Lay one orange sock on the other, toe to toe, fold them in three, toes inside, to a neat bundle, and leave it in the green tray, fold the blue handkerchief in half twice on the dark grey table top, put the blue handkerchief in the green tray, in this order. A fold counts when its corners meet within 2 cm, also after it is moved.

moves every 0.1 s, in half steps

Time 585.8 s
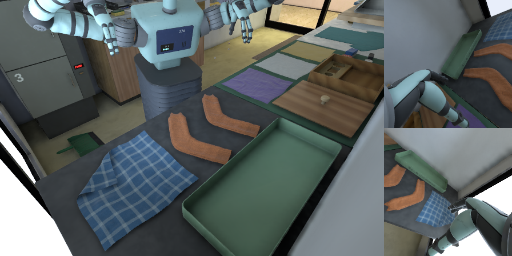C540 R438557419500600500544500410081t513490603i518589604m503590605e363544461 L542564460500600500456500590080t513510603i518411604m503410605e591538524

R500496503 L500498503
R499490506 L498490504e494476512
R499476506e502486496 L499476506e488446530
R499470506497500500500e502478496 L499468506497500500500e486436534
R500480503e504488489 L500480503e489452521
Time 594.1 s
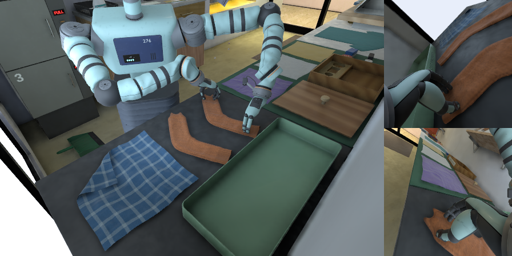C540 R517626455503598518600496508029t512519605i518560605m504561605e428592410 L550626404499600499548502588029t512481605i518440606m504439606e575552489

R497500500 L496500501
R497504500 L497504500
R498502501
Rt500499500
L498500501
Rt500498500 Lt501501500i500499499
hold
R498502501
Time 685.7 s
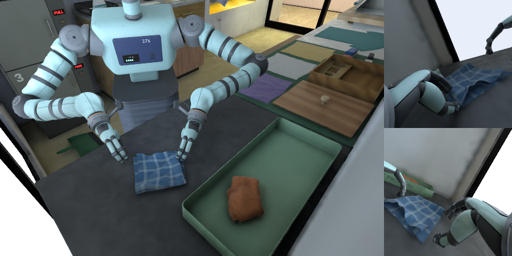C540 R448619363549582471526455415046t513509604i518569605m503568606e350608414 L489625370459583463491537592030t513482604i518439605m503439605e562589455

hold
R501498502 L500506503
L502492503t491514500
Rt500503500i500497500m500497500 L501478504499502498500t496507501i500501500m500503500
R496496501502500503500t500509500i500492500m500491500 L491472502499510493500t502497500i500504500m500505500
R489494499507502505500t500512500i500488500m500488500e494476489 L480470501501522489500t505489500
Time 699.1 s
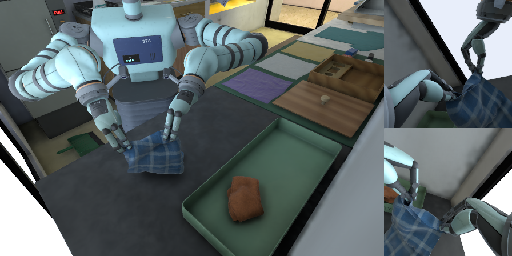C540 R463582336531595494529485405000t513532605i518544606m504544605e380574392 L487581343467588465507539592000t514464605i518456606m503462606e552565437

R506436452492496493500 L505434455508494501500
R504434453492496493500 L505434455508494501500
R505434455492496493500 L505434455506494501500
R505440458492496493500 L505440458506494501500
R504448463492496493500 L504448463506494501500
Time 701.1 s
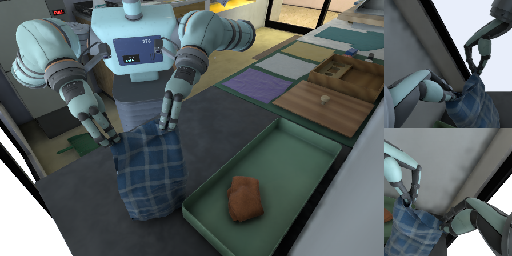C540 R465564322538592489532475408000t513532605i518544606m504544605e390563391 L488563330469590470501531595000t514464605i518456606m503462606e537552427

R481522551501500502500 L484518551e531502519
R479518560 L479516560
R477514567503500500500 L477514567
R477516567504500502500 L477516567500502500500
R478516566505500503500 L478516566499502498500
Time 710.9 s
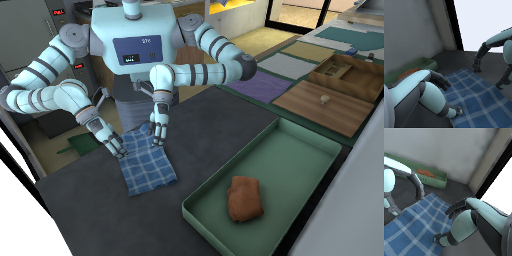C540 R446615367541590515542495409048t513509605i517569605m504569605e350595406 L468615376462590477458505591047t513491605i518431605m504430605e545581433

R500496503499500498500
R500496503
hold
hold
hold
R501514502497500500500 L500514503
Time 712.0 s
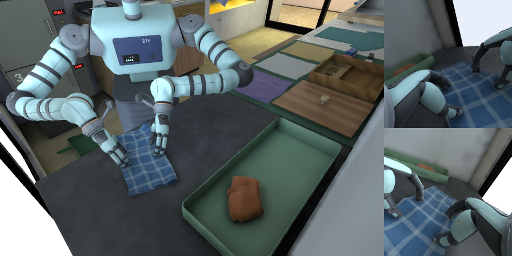C540 R447626366543590512542491410048t513509605i517569605m504569605e350602410 L468626377464590475458508590047t513491605i518431605m504430605e544589435

R500514503 L500514503
hold
Lt499501500
R503504500
Rt499503500i500497500m500497500 Lt499498500i500503500m500503500
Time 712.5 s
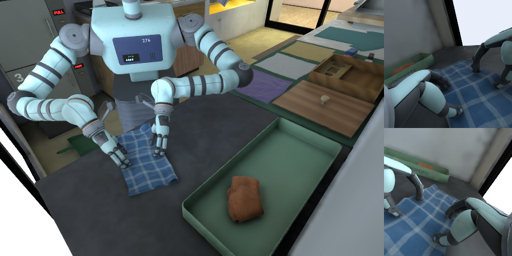C540 R446627367543590512542492410047t514510604i517569605m504569605e350603411 L468627377463589475458508590046t514490604i518431605m504430605e544590435

Rt499506500i500495500m500495500 Lt499495500i500505500m500505500
Ri500495500m500495500 Li500505500m500505500
Ri500495500m500495500 Li500505500m500505500
R500504500499500498500i500495500m500495500 Lt499495500i500505500m500505500
Rt498504500i500496500m500495500 L500504500497500500500i500505500m500505500
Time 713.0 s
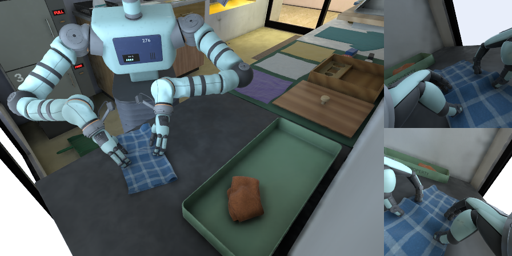C540 R446627367543589512543491410037t515513605i517562605m504563605e350603411 L468627377463589474458509590037t514487605i518439605m504436605e544590435

R500504500497500500500t498504500i500496500m499495500 L500504500t498495500i500505500m500505500
Rt498505500i500496500m499495500 Lt498495500i500505500m499505500
Ri500496500m500495500 L500504500499498498500i500505500m499505500
R502504499497502500500t498505500i500496500m500495500 L500504500498498497500t498495500i500505500m500505500
Rt498505500i500496500m500495500 Lt498494500i500505500m500505500
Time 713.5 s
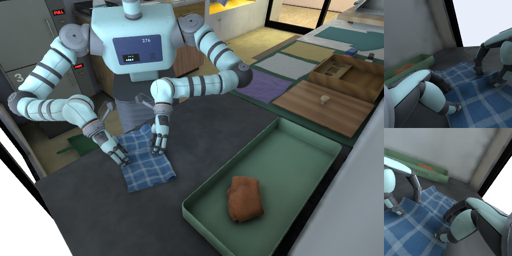C540 R447627367544589510542489410028t515516605i517556605m504557605e350604411 L468627377464589472458511590027t515484605i518446605m504442605e544591435

R501504502497500500500t498506500i500496500m500495500 L500504500497500500500i500505500m500505500
R501504502496500498500t498506499i500496500m500495500 L500504500496500498500t498494500i500505500m500505500e499498498
R501504502496500498500t498506499i500496500m500495500 Lt498493500i500506500m500505500
Rt497506500i500496500m500495500 L500504500498500497500i500506500m500506500
R501504502497500500500t498504500i500495500 L500504500496500498500t498493500i500506500m500506500
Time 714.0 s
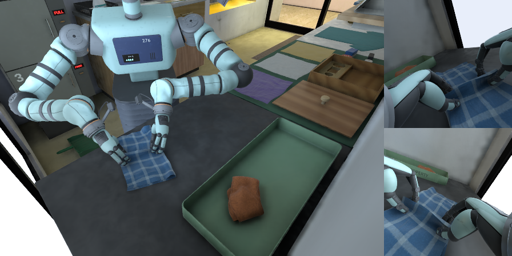C540 R447627367545589507542486410015t514523605i517550605m504551605e349605412 L468627377466589470458514590013t515477605i518454606m504448606e544590435

R500504503496500498500t498504500i500495500m499495500 L498504501496500498500t498493499i500506499m500506500
R500504503496500498500t498505500i500495500m499495500 Lt498493499i500507498m500506499
R500504500496500498500i500495500m500495500 L498506504497500500500t499493499m500506499
R498504501496500498500t499505500i500495500m500495500 L498506504496500498500m500506500
R500504503496500498500t499505500i500494499m500495500 L498504504496500498500t499497500i499502500
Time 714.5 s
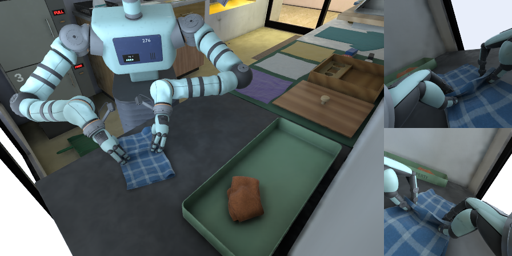C540 R447627367547588503542481411003t513529605i517543606m504546605e349606414 L468626377467588466458519589003t514472605i519458605m504453606e543591435

Rt499505500i500494498m500499500 Lt499499500i499500500m499506500
Rt500506500m500501500 Lt499499499m499507499
Rt500505499i500497499m500498500
Rt500508497i499493498m500496499 Lm500508499
Rt500512495i499490496m500494498 L500508503t500492498i500504498m501503498
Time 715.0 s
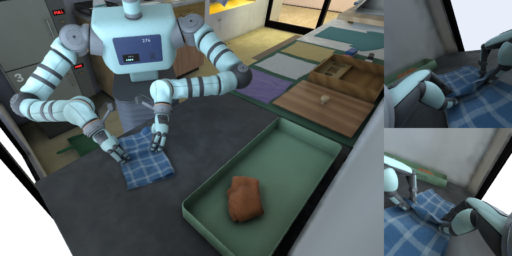C540 R447627367547588503542480411002t513530605i518543606m504546605e348607414 L468626376467588465458520589003t512473605i518459605m503456607e543591435

Lt501488497i499507497m501504497
Lt501486496i499507497m501504497
hold
Rt501513496
hold
R500496503 L498498501
R498478501 L500478503
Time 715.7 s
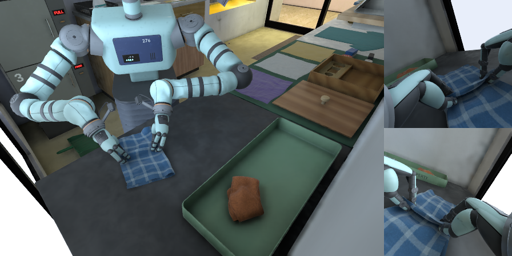C540 R447626367547588503542481411000t513529605i518541605m503543604e348607414 L468626377467588466458519589001t512472605i517460605m504458605e543592435

R498454501 L500456503
R498436501501500502500t500510498i499494498m500499500 L502438503503500500500t502490497i500505498m500502499e504462489
R500430503504500502500t500507498i499496498m500500501 L501430504t501493499i500503499m500501500e506454488
R500428503505500503500t500509498i499495498 L502428503504500502500
R498426501507500502500t500510497i499494498m500498499 L502426503507500502500t501492498
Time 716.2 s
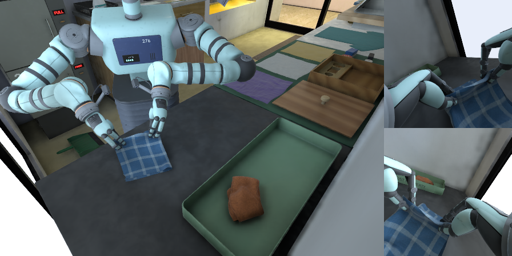C540 R446609367545589506542484411000t513529605i518541605m503543605e348597408 L468609377466589468458516589001t512472605i518460605m504458605e544582433

R500424503508500504500t500511497i499494498 L501424504509500505500
R497426512512500506500t501513496i498493497 L499426511512502506500
R492436532519502508500i498492497m500498499 L495438529519504508500
R489454547523504510500t501513496 L490454546522504508500t501492498i500504498
R488476553520504509500 L490476551520504509500t501491498i500505498m500502499
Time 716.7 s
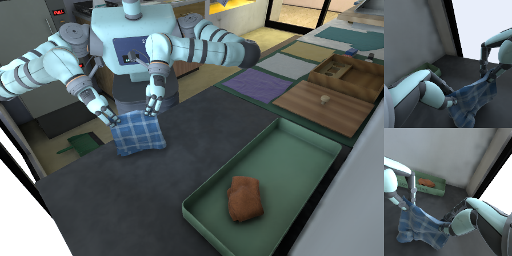C540 R444593374540590518540501408000t513530605i518542605m503543605e349580402 L466593384460590483460500591001t512472605i518460605m504458605e545569431

R488492546516502508500m501497499 L492492545516504508500t501490497
R493498523 L497498522t502488497i499506498m500503499
R498500507 L501498507503500500500t502487496
R498500501501500502500 Lt502486496i498507497m500504498
hold
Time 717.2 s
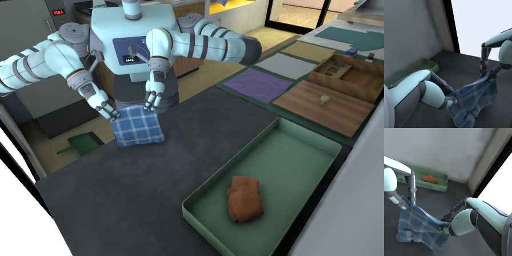C540 R443593379538590523539507408000t513530605i518542605m504542605e347577402 L465593388457590488461493592000t512471605i518459605m504458605e546566432

hold
hold
hold
hold
hold
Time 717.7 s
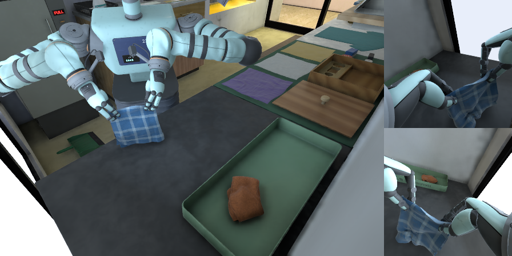C540 R443593379538590523539507408000t513530605i518542605m504542605e347576402 L465593388457590488461493592000t512471605i517459605m504458605e546566432

hold
hold
hold
hold
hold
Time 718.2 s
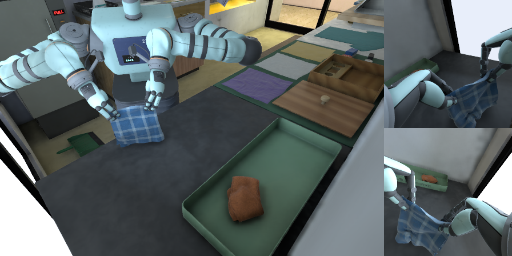C540 R443593379538590523539507408000t513530605i518542605m504542605e347576402 L465593389457590488461493592000t512471605i517459605m504458605e546566432

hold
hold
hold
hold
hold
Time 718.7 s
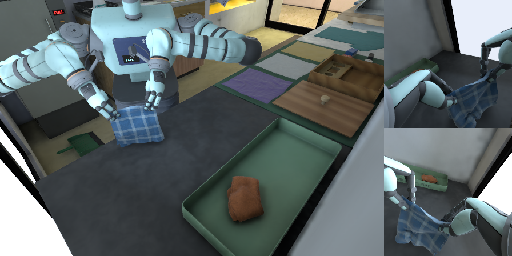C540 R443593379538590523539507408000t513530605i518542605m504542605e347576402 L465593389457590488461493592000t512471605i517459605m504458605e546566432

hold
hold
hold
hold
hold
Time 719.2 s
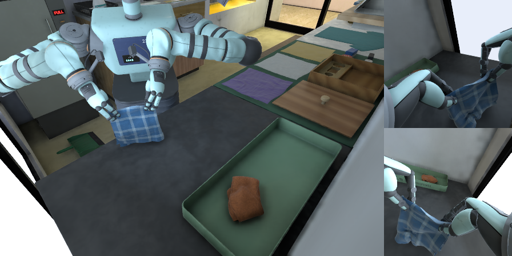C540 R443593379538590523539507408000t513530605i518542605m504542605e347577402 L465593389457590488461493592000t512471605i517459605m504458605e546566432

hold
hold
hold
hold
R505518491497500500500 L505518491497500500500
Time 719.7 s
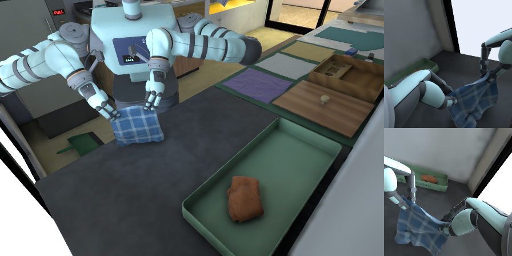C540 R443594379538590523539507408000t513530605i518542605m504542605e347577402 L465593388457590488461493592000t512471605i517459605m504458605e546566432

R511536479496500498500 L511536479496500498500
R515544465495500497500 L518544465495500497500
R518542455492500496500 L521544455492500496500
R522532447489500496500 L525532447489500496500
R525520442488500494500 L527518443488500494500
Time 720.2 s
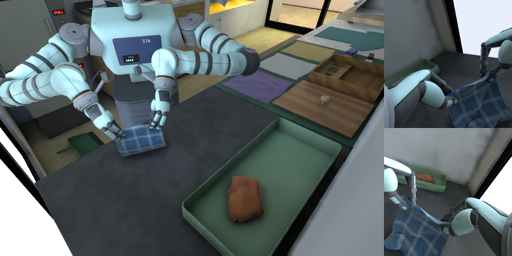C540 R449604366541590517540500408000t513530605i518542605m504542605e352586402 L470604376460590483461500592000t512471605i517459605m504458605e547576433

R527514440488500494500 L528514439488500494500
R526514439488502497500 L528514439486500496500
R526516439486502496500 L528518439486500496500
R526522439488500494500 L527522440489500496500
R524528443489500496500 L527528443489498496500
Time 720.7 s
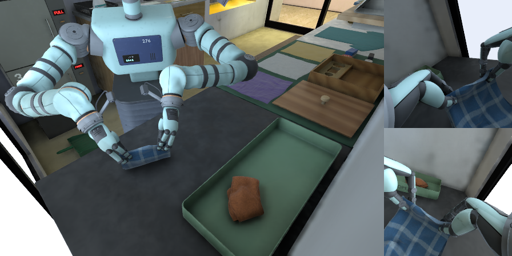C540 R456609349544589509540489409000t513530605i518542605m504542605e362592400 L478609359463589474461511591000t512471605i517459605m504459605e546582434

R522534447489502496500 L526534446488498494500e492520499
R521540450489502496500 L523540449488500494500
R521542450489500496500 L523542451489500496500
R520542454489500496500 L522542454490500497500
R518540458489500496500 L521540458490500497500
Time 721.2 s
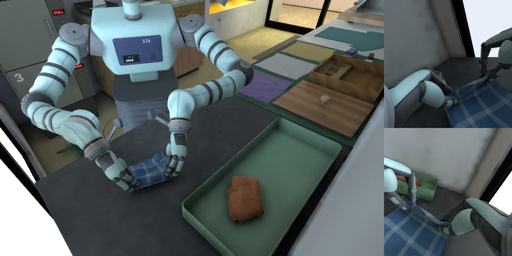C540 R462620335548588501539480410000t513530605i518542605m504542605e372598399 L484620345466588466461520590000t512471605i517459605m504459605e543588434

R515538465490502497500 L518538465492500496500
R513532472493502498500 L513530472493500495500
R506518485 L508518484495500497500
hold
Rt500510497i499493497m500498499 Lt501490497i500507497m500502499
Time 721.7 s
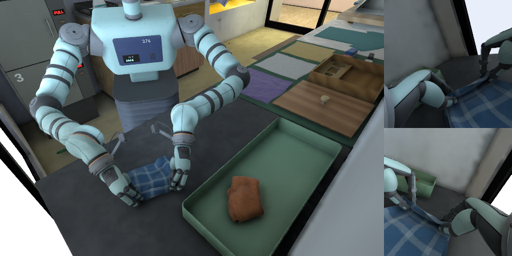C540 R464626330549587498538476411000t513530605i518542605m504542605e377600400 L486626339468587463462524589000t512471605i517458605m504458605e541591433

Rt500509498m500499499 Lt501489497i500508497
Rt500509497
Rt500503498i500502500m499505500 L501496502t500496498i500500499m500496500
R500494503t500491499i501517502m499513500 Lt500509499i500485501m500488500
Rt500482499i500524501m500521500 L500494503t500518499i501475500m500478500
R498490501t500482500i500524499 L500490503t500519500i500476500m500482500
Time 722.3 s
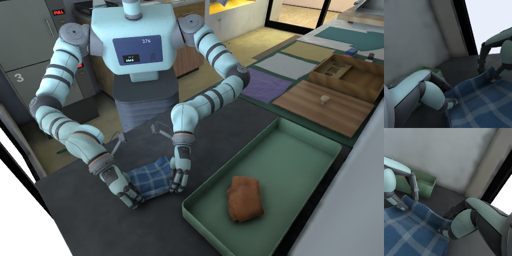C540 R464626330549587497538476411019t513522605i518553607m503554605e377600400 L486626339468587463462524589017t513478604i519447607m503447605e541591433

R500472500504500502500m500515500 L501474502504500502500i499484499m500485500
R500454503508500504500t500494500m500508500 L501454504509500505500t500505500m500492500e501464489
R493444513516500508500 L497444515516500508500
R486444524523500510500t500499500 L493444526522500508500
R480454533523500510500 L490454536525500509500
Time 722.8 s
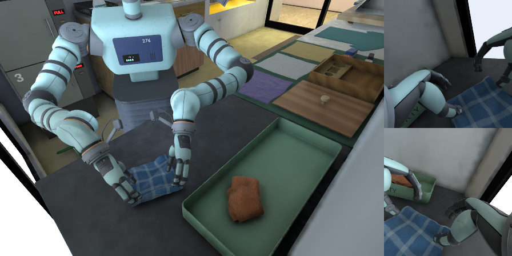C540 R463615332544589508539489409046t513510604i518568605m503569605e377592396 L486615342464589473461512591045t513490604i518431606m503432605e543583432

R482466535520498509500 L487466538523500510500
R489480524513498507500 L491480525515500506500
L497492510
hold
hold
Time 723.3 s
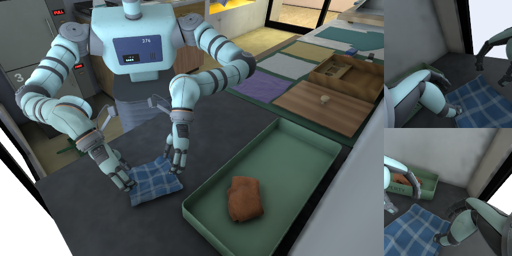C540 R460611337540590517540500408046t513510604i518568605m503569605e375588395 L484611347460590483460500592045t513490604i518431606m503432605e544579431

R507508492498500497500t500503500i500497500m500497500 L504508489494500499500t500497500i500503500m500503500
R514522482493500495500t500504500i500498500m500499500 L505522478490500497500t500496500i500502500m500501500
R517534476490500497500t500508500i500495500m500498500 L506534472492500496500t500491499i500505499m500503499
R517540479490500497500t500501500i500499500m500499500 L506540472492500496500t500499500i500501500m500501500
R510540487492500496500t500504500i500497500m500498500 L504540482492500496500t500497500i500503500m500503500
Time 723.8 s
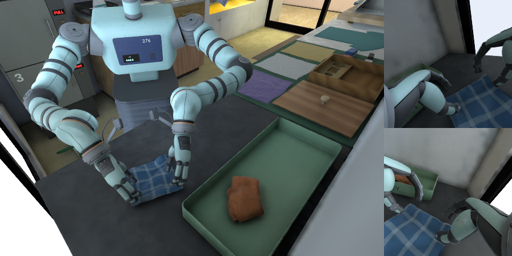C540 R464618332542590512540494409038t513515605i518565605m503567605e380592396 L485618341462590478461506592036t513484604i518435605m503434605e541584431

R505538496t500499500i501500500m500498500 L501540494t500502500i500500501m500501500
R501532502i501500500 L500532500
R500524503i500501500 L500524503t500502500
R498512501 L500512503i500500499
R500502503
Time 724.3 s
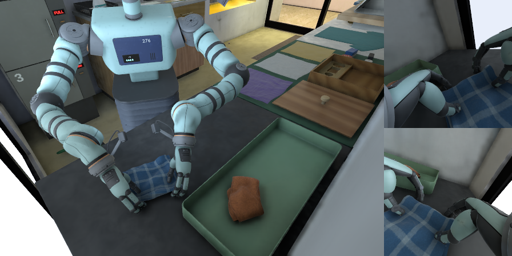C540 R464627331543590510540492409038t513515605i518565605m503565605e381596398 L486626340463590476461508592037t513485604i518435606m503435605e539589431

hold
Rt499499500
hold
Rt499502500i500497500m500498500 Lt500498500i500502500m500502500
Rt499505500i500495500m500495500 L498498504t500496500i500504500m500505500
R499498506 Lt500496500
R498498507t499504500i500495500m500495500 L498498504497500500500t500496500i500504500m500505500
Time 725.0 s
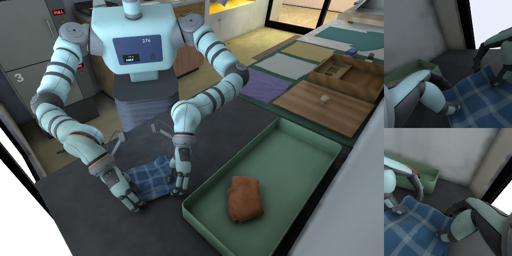C540 R464627331543590511540492409030t513518605i518561605m503561605e381596398 L486627340463590476461508592031t513483604i518439605m504439605e539589431

R498498507497502500500t499504500i500495500m500495500 L498496507i500504500m500505500
R498498507t499504500i500495500m500495500 L498496507t499497500i500504500m500505500
R498498507499500498500t499504500i500495500m500495500 L498498507t499497500i500504500m500505500
R498498507t500505500i500495500m500495500 L498498507499500498500t500497500i500504500m500505500
R498496507497500500500t500505500i500495500m500495500 Lt500497500i500504500m500505500
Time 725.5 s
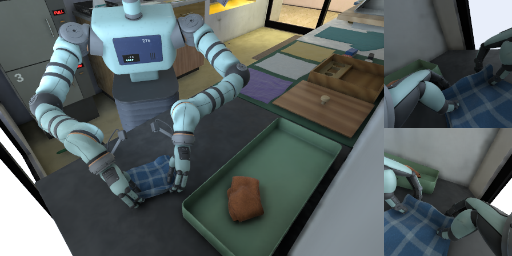C540 R464627332544589509539490408018t513523605i518553605m504553605e379597398 L485627341463589475461510591020t513478604i518444605m504447605e540589432

R498496507t499505500i500495500m500495500 L499496506497500500500t500497500i500504500m500505500e502496499
R498498507499500498500t499505500i500495500m500495500 L498496507497500500500t499497500i500504500m500505500
R498496507496500498500t499505500i500495500m500495500 L498496507497500500500t499496500i500504500m500505500
R498496507t500506500i500495500m500495500 L498498507496500498500t500496500i500504500m500505500
R498498507496500498500t500506500i500494500m500494500 L498498507t500496500i500504500m500505500
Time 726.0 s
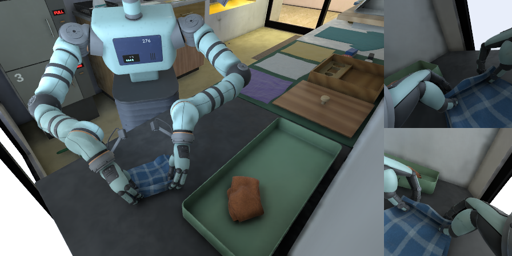C540 R463626333544589507539487409004t513530605i518546606m504547606e377599399 L485626342464589472461513591009t513474604i518450605m504453605e541589433

R498498507t500506500i500494500m500494500 L496498508497500500500t500496500i500504500m500505500
R498498507497500500500t500507499i500493498m500494499 L498498507496500498500t500496500i500504500m500506500
R498498507496500498500t500509499m500493499 L498498504t500496500i500505500m500506499
Rt500509498m500496498 L498498504499500498500t500496500i500505500m500505499
Rt501514495i498492497m500494497 Lt500495500i500506499
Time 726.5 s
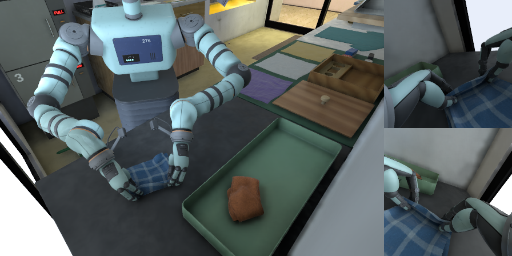C540 R463626334546589504539484409000t513531606i519543606m503544607e376600400 L484626343465589470461516591001t513470605i518455606m503459606e541590433

Rt501516494i498490496m501493496 Lt500493499i500507498
Lt500493498i499505498
Lt501488496i499508497m500505497
L498500501t501486495i499509496m501506497
R500496503 L498496501
R498478501 L500478503498500501500
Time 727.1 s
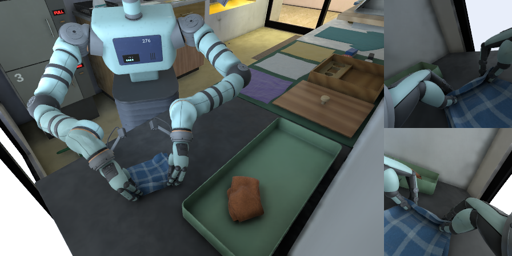C540 R463626334546589504539484409000t512531606i518543606m504544607e376600400 L484626343465589470461516591000t513470605i519457606m504459606e541590433

R498456501497500500500t501515495i499492497m500494497 L498456501497500500500i498509497
R500438503496500498500t501512497i499493498m500495498 L500440503496500498500t501489497i498507498m499506498
R500430503496500498500t501511497i500494498 L501432504496500498500t500492498i499505498m499505498
R498428504 L501426504
R499426508499500498500 L499426506e504460492
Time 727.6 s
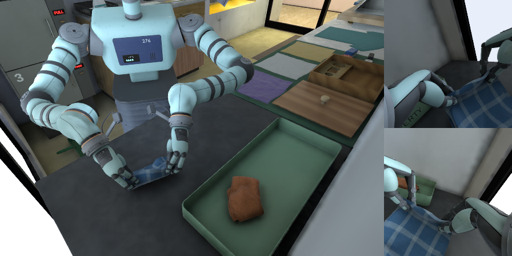C540 R463611334546589502539481410000t513530606i518542606m503543607e374594397 L484611344466588467461519590000t512471606i518458605m503460606e543583432

R501434524i499495498 L502436522499502498500i499504499e513464500
R501446543500502500500 L502446542499504498500e524474511
R503466562500504500500 L503466559500504500500t501490497e533486522
R504484573500506500500t501513496i499494498 L506484569501506502500t501489497i500506498
R504494579500506500500t501514496 L507492573501506502500t501488497m501505498
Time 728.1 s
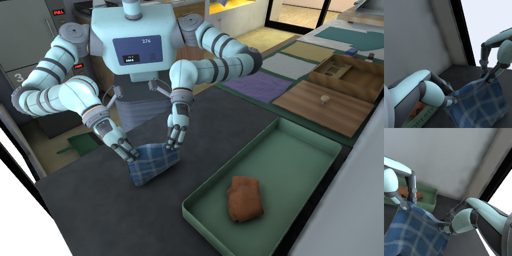C540 R463599347547588500535481409000t512530606i518542605m503543607e370590397 L485599355465588468464519591000t512471605i518457606m503460606e551577437

R504496579500506500500t501515495i499493497m500495497 L506496572500506500500t501487496i499507497m501505497
R505494570500504500500t501516495m500494497 L505496565500506500500t501486496i498508497m501506497
R503496559501504502500t501517495i499491497 L505496555502506499500t501485496
R500498536 L502498534
R500498513t501514496i498492497m501495497 Lt501487496i500508497
